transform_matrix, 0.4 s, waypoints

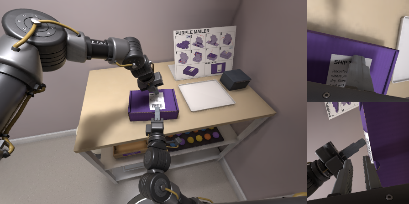R 482 -46 939, 100 -9 0, -1 -1 -100, 20. L 621 -54 929, 24 -33 -91, 0 -94 34, 0. Base. Head -4 49. Camera 127 -5 1409, 66 -4 -75, -7 -100 0
right matrix: -0.090 -0.005 0.996 0.482 -0.996 -0.008 -0.090 -0.046 0.008 -1.000 -0.005 0.939; gripper: 0.020
left matrix: 0.970 -0.004 0.244 0.621 0.080 -0.939 -0.335 -0.054 0.231 0.344 -0.910 0.929; gripper: 0.000
base: 0.000 0.000 0.000
head: -0.065 0.849

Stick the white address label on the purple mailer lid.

right matrix: -0.087 -0.005 0.996 0.461 -0.996 -0.003 -0.087 -0.092 0.003 -1.000 -0.004 0.972; gripper: 0.049
left matrix: 0.969 -0.005 0.246 0.592 0.080 -0.939 -0.335 -0.053 0.232 0.344 -0.910 0.943
head: -0.058 0.851
